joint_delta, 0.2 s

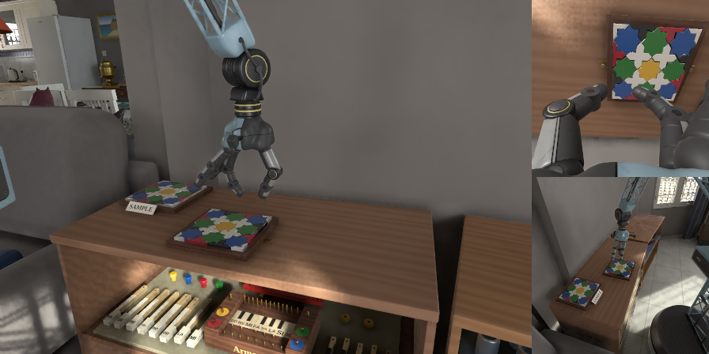R joints 33 42 -10 109 15 31 -124, 538 -410 127, 2 1 -100, 34 94 2, 37, tips 0 -31 176, 30 125 157, 0 29 178, -30 125 157. Torso joints 509. Base. Camera -278 -477 422, 95 4 -31, 3 -100 -4

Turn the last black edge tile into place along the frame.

R501458494530488515502521t500488500i500500501m500512500r500500500 B500500500
